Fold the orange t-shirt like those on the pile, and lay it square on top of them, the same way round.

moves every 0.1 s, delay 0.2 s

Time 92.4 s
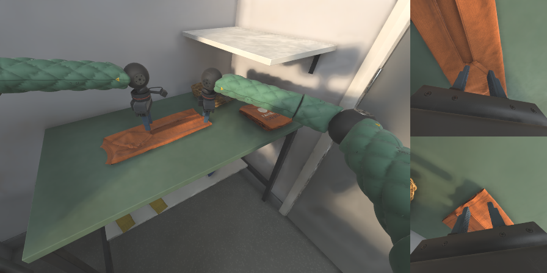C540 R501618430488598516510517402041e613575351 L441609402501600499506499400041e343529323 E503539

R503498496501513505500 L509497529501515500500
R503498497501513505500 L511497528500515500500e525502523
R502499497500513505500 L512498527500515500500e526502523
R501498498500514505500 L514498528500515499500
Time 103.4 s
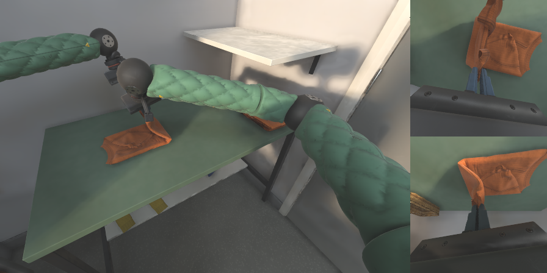C540 R445585388481582554420520443003e578568362 L425585417528596495420520443008e336535316 E503539

R480512484503500496500 L481512485503500496500
R482512486503500497500 L483512487502500497500
R483514487503500497500 L484513488502500497500
R484515487503499497500 L486515488503500497500
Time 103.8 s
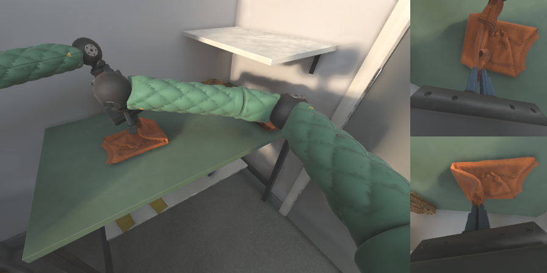C540 R435590381486580558422527444003e566567363 L416590411534594499422527444008e328540305 E503539

R485515488503500496500 L486516488503500496500
R486515488503500496500e478498499 L487515490502500496500
R487515489502500497500e481486500 L488516490502500497500
R489515491502500497500e483485500 L490515491503500497500
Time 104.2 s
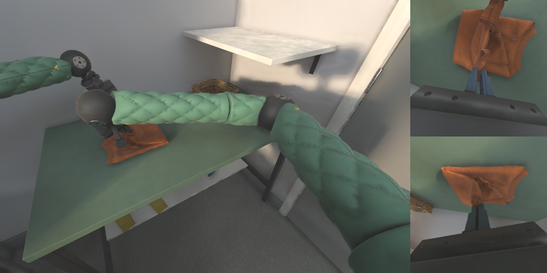C540 R428597376490578561423533445003e557568362 L409597406538592503423534445008e322545296 E503539

R491516491502500497500 L491515492502500497500
R491516492502500497500 L491515492502500497500
R492515493502500498500 L492515493502500498500
R493514493502499498500 L493515493502500498500
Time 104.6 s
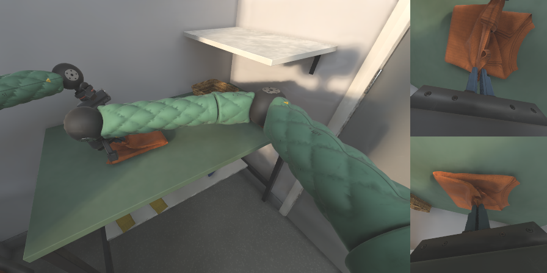C540 R422605373494576564425539446003e549563362 L404605402543590506425539446008e319549289 E503539

R494514494502500498500 L495513495502500497500
R495513495502500498500 L495513495502500498500
R495512495502500497500 L495513495502500498500
R497511496502500498500 L496511496502500498500
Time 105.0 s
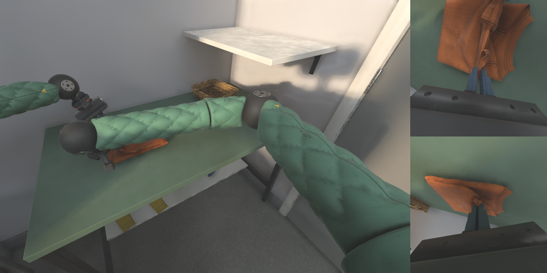C540 R419612370496575566427543447003e544566362 L401612400547588508427544448008e316551284 E503539

R497511496502500498500 L496510496501500498500e500502499
R498507497 L498506497501500499500
L500502498
R501500499
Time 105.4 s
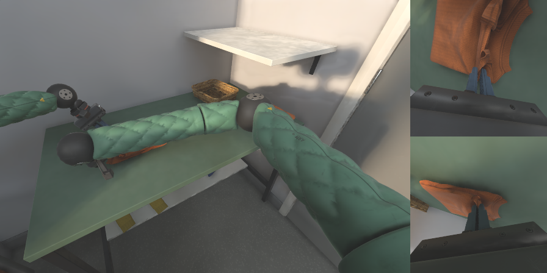C540 R417618369499573568428547449003e540567361 L398619399549586510428547449008e315554280 E503539

hold
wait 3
L501498500
hold
R502498500
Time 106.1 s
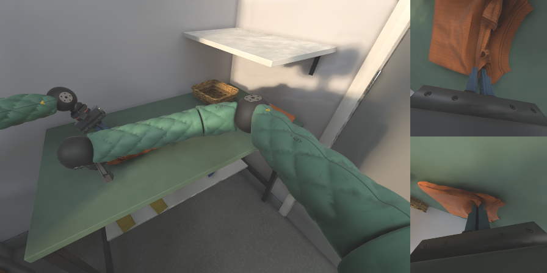C540 R417620369499573568428547449003e539568361 L398620398549586511428547449008e315554280 E503539

L501498499
R501498499
hold
hold
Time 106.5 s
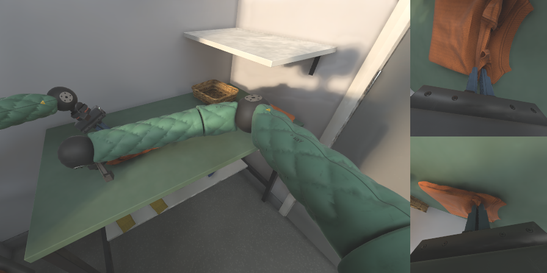C540 R417620369499573568428547449003e540568361 L398620399549586511428547449008e315554280 E503539

R502497499500500500515 L502497500500500500510
R502495500499500501523 L503496500499500501519
R503495501498500502500 L503496500498500502500
R503496501497500502504 L502496500498500503506
R502498500497501503500 L501497500498500504500
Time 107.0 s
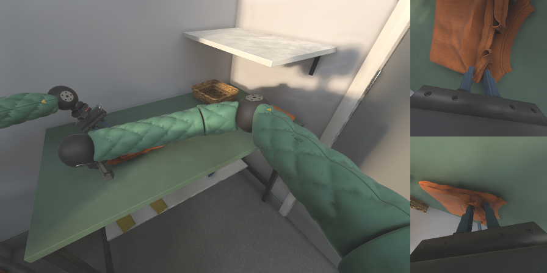C540 R417619369498574568428546448026e540568361 L399619399549587510428546448027e316554281 E503539

R502498499497501504500 L501498499497500504500
R500499499496500505500 L500499497496500505500
R498500497494500506500 L498499496495500507500
R496501495493501507500 L494500495494500509500
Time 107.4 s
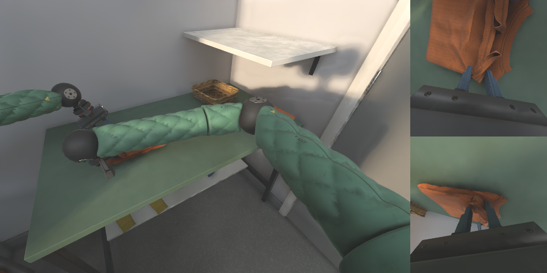C540 R418618369495577564425540447030e543570361 L399619399544590506426540446030e317553284 E503539

R493500494492500509500 L492500493494500510500
R492501492492500509500 L491500492494500510500
R492500492493500508500 L491500491494500508500
R491500492495500507500 L490500490495500507500
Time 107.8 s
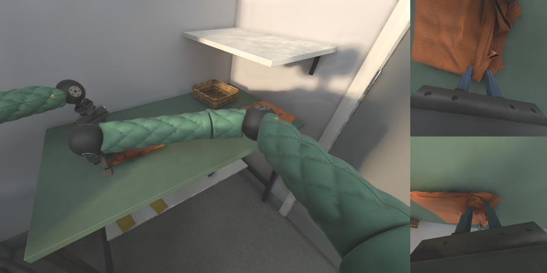C540 R415619368486583555421524443030e546576360 L396620397531595498421525443030e318552287 E503539

R489500491495500506500e497510498 L488500490495500506500e503496505
R487500489496500505500e491516496 L487499489496500506500
R487500489496500504500e489518495 L486499489497500506500
R488500490496500504500 L486500489497500505500
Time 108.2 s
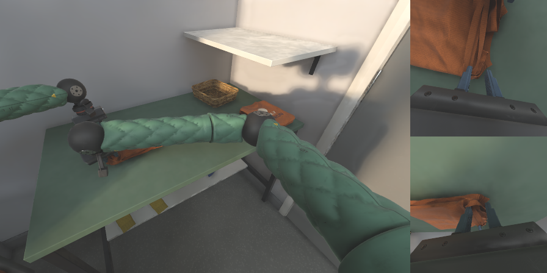C540 R410620364478585547419511442030e547581360 L390620393521597490419512442030e318550288 E503539

R488499491497500504500 L488499489497500504500
R491499491498500503500 L490499491497500503500
R493499493498500502500 L492498493498500503500
R495497495498500502500 L495496495499500502500
